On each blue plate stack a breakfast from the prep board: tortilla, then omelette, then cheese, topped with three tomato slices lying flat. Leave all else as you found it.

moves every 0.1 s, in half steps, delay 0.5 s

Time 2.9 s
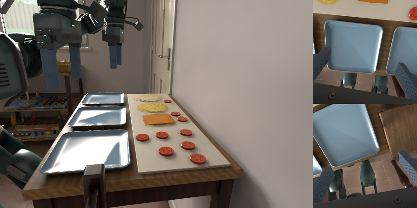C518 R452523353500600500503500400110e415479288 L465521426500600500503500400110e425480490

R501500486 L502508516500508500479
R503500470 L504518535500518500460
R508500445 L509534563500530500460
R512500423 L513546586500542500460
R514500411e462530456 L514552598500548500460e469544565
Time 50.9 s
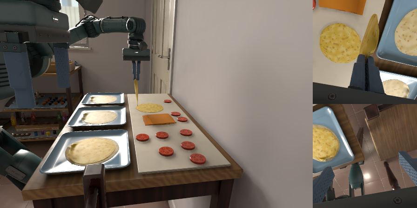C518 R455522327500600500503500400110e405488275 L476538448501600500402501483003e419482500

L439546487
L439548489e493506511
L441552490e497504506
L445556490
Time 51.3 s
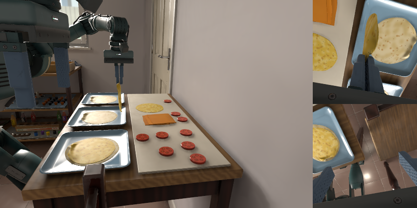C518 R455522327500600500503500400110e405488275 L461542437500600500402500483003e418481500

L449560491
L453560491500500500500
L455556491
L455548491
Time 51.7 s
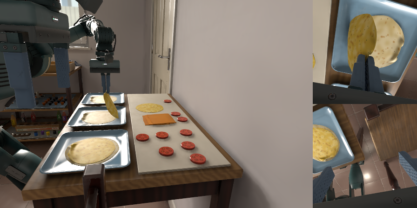C518 R455523327500600500503500400110e405488275 L448552434500600500402500483003e417482502

L459542492e513506487
L470532495
L482522498500500500514
L492510499
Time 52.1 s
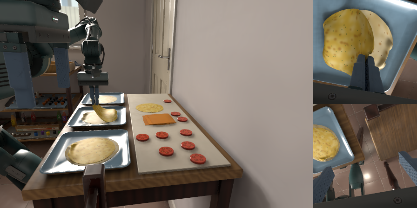C518 R455523327500600500503500400110e405488275 L438565433500600500402500483003e420486502

L498500500
hold
hold
hold
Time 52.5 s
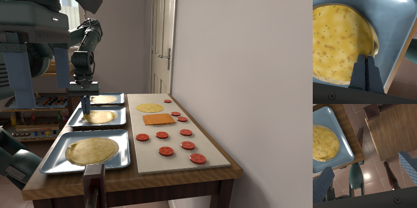C518 R455523327500600500503500400110e405489275 L430574431500600500401500483007e422487500

L502484500
L510468505500500500507
L532466520
L556474536
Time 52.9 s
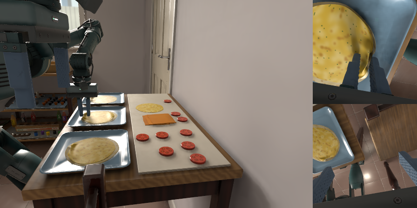C518 R455523327500600500503500400110e405489275 L429574431500600500401500483017e422487500

L577484550e477512528
L588492558e481512524
L594496560500500498500e488512517
L594498560
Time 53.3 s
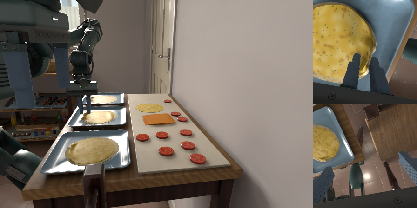C518 R455523327500600500503500400110e405489275 L431569432500600500401500483023e419486503

L596496561
L596496561502500498500
L594496558
L587496554e517508488
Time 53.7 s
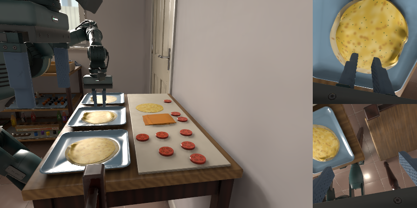C518 R455523327500600500503500400110e405489275 L448566443500600500401500483024e415489508

L568498543500500498500e515504488
L545500529
L521500512
hold
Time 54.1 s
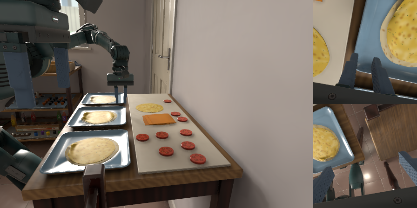C518 R455523327500600500503500400110e405489275 L468565455501600500401501483024e417493508

hold
hold
hold
L500510500
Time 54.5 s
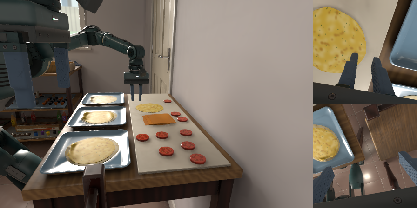C518 R455523327500600500503500400110e405488275 L481565463501600500401501483024e420494506

L500524500
L500540502
L500548502
L500540500
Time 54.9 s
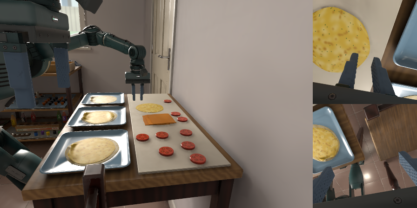C518 R455523327500600500503500400110e405488275 L481565463502600500401502483024e420493506

L500524500500500498500
L500510500
hold
hold
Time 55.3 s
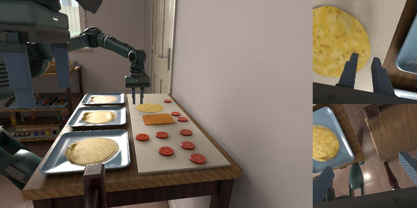C518 R455523327500600500503500400110e405489275 L481572463502600500401502483024e421497506

L502504500500500502488
L506504501500500502476
L508504503
L508504503
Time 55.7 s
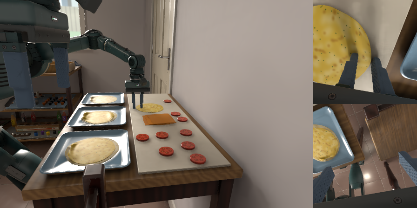C518 R455523327500600500503500400110e405488275 L481575463503600500401503483024e421498506

hold
L504504500
L504504500
hold
L502494502
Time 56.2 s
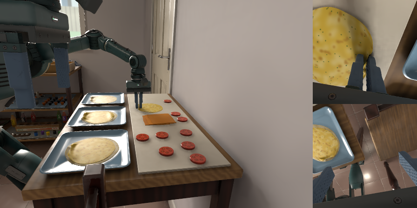C518 R455523327500600500503500400110e405489275 L483575464503600500401503483003e422498506

L504482502
L514462503500500502500e501480490
L522442502
L526428503500500502500
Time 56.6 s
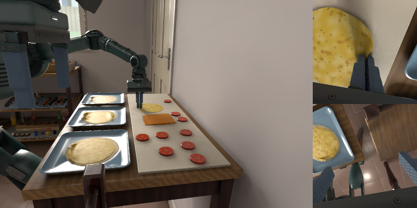C518 R455523327500600500503500400110e405489275 L484575464502600500401502483003e422498505

L526422505500500502500
L520420504500500504500
L512418501e500468484
L504424500e496466485
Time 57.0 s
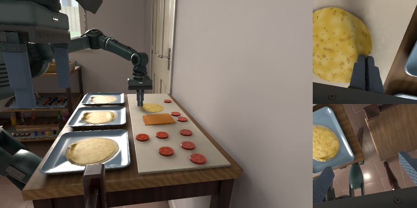C518 R455523327500600500503500400110e405489275 L486569464502600500401502483003e423495504

L502432502
L500452500
L500468500
L500486500
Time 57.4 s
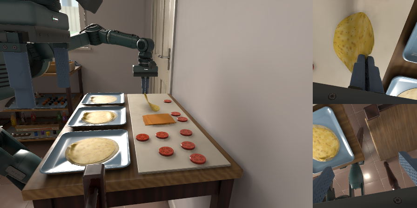C518 R455522327500600500503500400110e405488275 L490552465500600500401500483003e423490500

hold
hold
hold
hold
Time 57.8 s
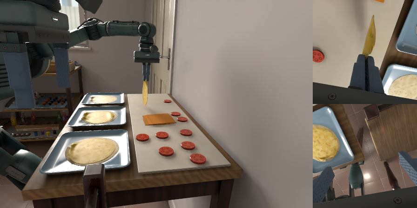C518 R455523327500600500503500400110e405489275 L490540465500600500401500483003e423486499

hold
hold
hold
L500500502
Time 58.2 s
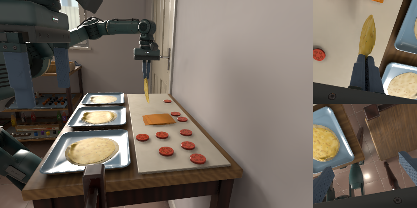C518 R455523327500600500503500400110e405489275 L490539465500600500401500483003e423486499

L493500505
L487500513
L473500525
L458500540
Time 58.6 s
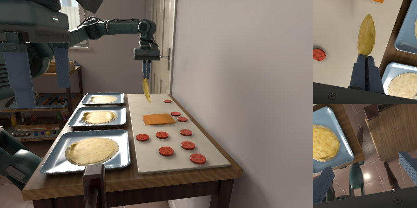C518 R455523327500600500503500400110e405489275 L490539465500600500401500483003e423486499

L442500554e444504556
L431500565e431506561
L424500570e423514562
L422500574
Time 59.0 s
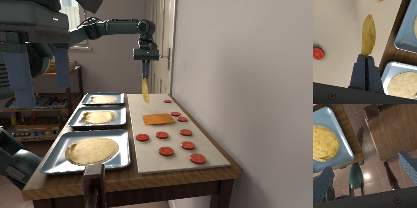C518 R455523327500600500503500400110e405489275 L489539467500600500401500483003e420486502

L421500576
L422502572
L425506562
L430514549
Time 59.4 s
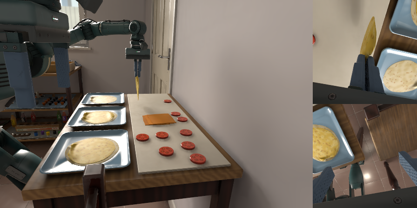C518 R455523327500600500503500400110e405489275 L476539479500600500401500483003e406488515

L441524528
L447534508
L444542494
L439546489
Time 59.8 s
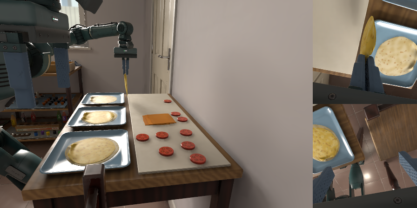C518 R455523327500600500503500400110e405489275 L459539495500600500402500483003e389497526

L437550487
L441554488
L445558490
L449560491
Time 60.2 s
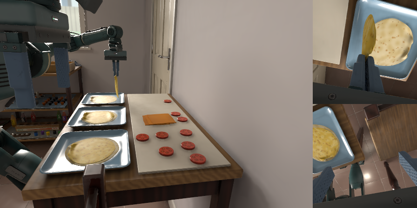C518 R455523327500600500503500400110e405489275 L447545500500600500401500483003e378507530

L451558491
L453554491500500500500
L457548491e453526491
L460540494e455512491
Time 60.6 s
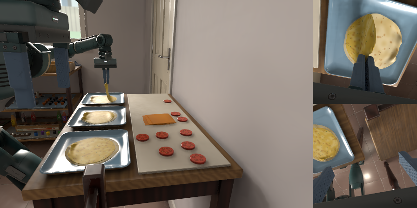C518 R455523327500600500503500400110e405489275 L432558498500600500401500483003e367519531

L472528497
L484520498500500500514
hold
L498500500
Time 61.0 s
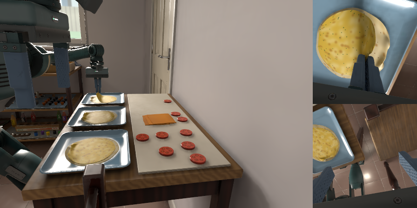C518 R455522327500600500503500400110e405489275 L422569496500600500401500483003e356527530

hold
hold
hold
L502484498
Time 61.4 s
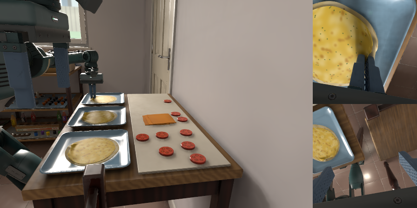C518 R455523327500600500503500400110e405489275 L418574495500600500401500483012e351528529

L509468493500498500515
L529464473500490500500
L553474453500484500500
L573484435500478500500
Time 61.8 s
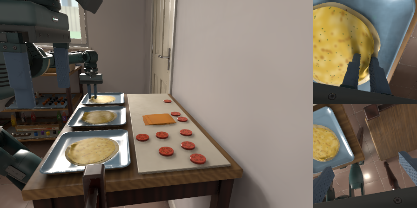C518 R455523327500600500503500400110e405489275 L418573495500600500401500483017e351528529

L582492426500476500500
L585496423502474500500
L585496423500474498500
L587496423500474498500e620440454
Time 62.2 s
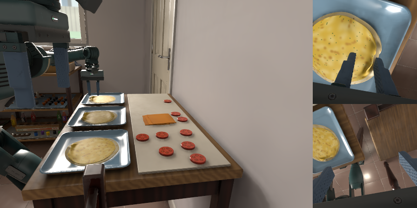C518 R455523327500600500503500400110e405489275 L424567490500600500403500477032e361522531

L587496423500474498500e613446444
L589496423500474498500e606458435
L589496423500474498500
L589496423500474498500
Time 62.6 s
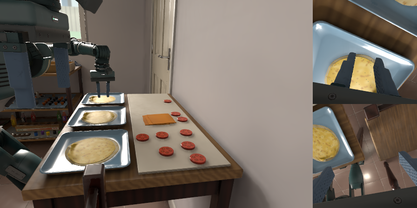C518 R455523327500600500503500400110e405488275 L442566473500600501409500459032e389506528

L587494423500474498500
L587494423500474498500
L588496425500474498500e568494411
L588498425500474498500e562500406
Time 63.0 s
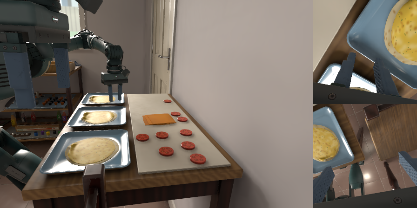C518 R455523327500600500503500400110e405489275 L460565457500600502418501443032e413497514

L588496425500474496500e557506401
L586496427500474496500e549514399
L582496430500476498500e539518398
L564496446500482498500
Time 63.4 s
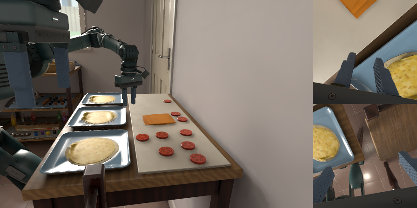C518 R455522327500600500503500400110e405489275 L480564438500600502432502426032e429495495

L542498466500488498500
L522500486
L508500497
hold
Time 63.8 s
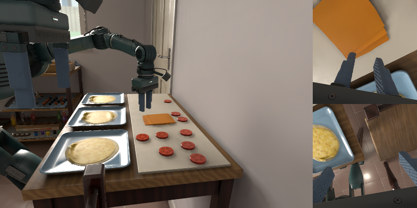C518 R455523327500600500503500400110e405489275 L495563423501600503445503416032e440498473

hold
hold
hold
L500500502
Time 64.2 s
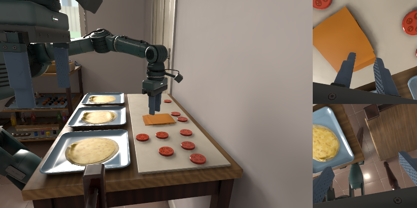C518 R455523327500600500503500400110e405488275 L501563418501600503450503414032e442500465

hold
L502500502
hold
L500500500
L498502500
L498510498500498500500
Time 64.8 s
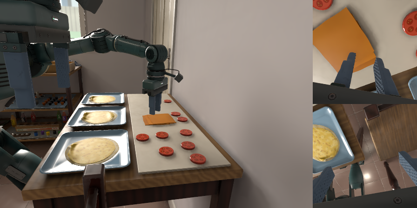C518 R455523327500600500503500400110e405488275 L501563419501600503450503414032e442500465

L500522496
L501540492
L501550492
L501542494
